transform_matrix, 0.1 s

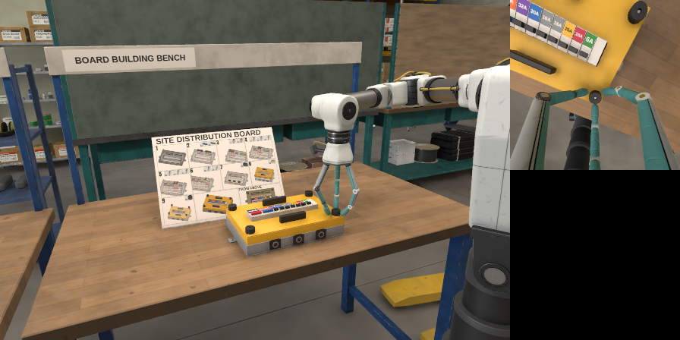R 403 -114 76, -1 0 -100, -56 -83 0, 32, tips 0 -23 200, 20 11 200, -19 11 200. Base. Camera -21 723 497, 63 -72 -30, -76 -65 -3
matrix: 0.829 -0.560 -0.007 0.403 -0.560 -0.829 0.000 -0.114 -0.006 0.004 -1.000 0.076; gripper: 0.032; thumb: 0.000 -0.023 0.200; index: 0.020 0.011 0.200; middle: -0.019 0.011 0.200
base: 0.000 0.000 0.000

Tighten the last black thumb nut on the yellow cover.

matrix: 0.819 -0.574 0.001 0.403 -0.574 -0.819 -0.001 -0.115 0.001 0.001 -1.000 0.076; gripper: 0.028; thumb: 0.000 -0.020 0.200; index: 0.017 0.010 0.200; middle: -0.016 0.010 0.200
